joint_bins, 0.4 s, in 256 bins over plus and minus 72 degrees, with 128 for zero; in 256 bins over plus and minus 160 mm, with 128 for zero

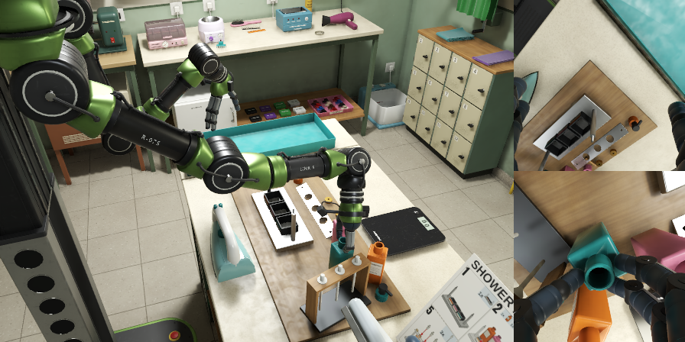R joints -4 42 40 -33 -96 -70, 676 -233 141, 0 8 -100, 29 96 7, 22, tips 0 -22 146, 12 22 147, -12 12 147. L joints 4 1 129 -22 -95 -153, 469 289 295, 0 0 -100, 77 64 0, 126, tips 0 75 145, 12 -74 147, -12 -74 147. Torso joints 823. Base. Camera 236 -979 1006, 21 78 -59, 96 -28 -3

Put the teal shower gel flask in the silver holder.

128 127 132 128 126 126 0 128 140 123 128 117 124 128 118 124 128 128 128 128 128 128 255 128 128 128 128 128 128 128 128 128 128 128 128 128
